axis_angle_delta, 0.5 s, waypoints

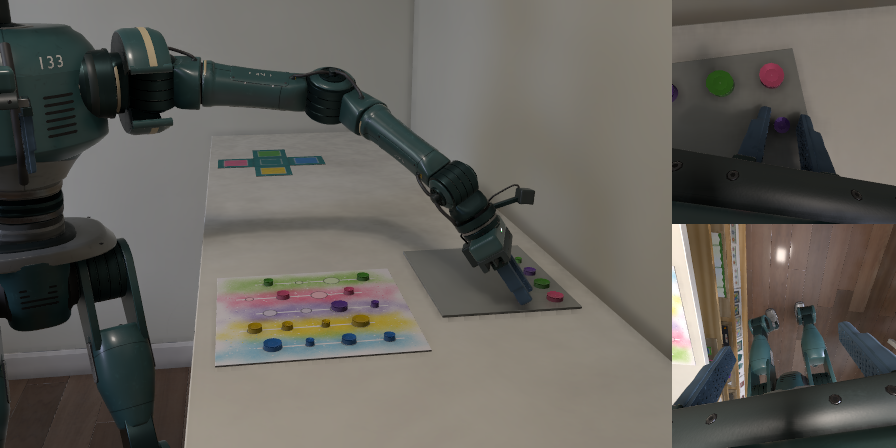R 347 -61 281, 0 0 -100, 0 -100 0, 110. L 504 696 23, 38 44 -82, 75 -66 -1, 29. Base. Camera 1334 -53 510, -85 42 -33, 45 90 0

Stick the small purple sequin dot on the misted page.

left position: 0.0 0.0 0.0; gripper: 1.0
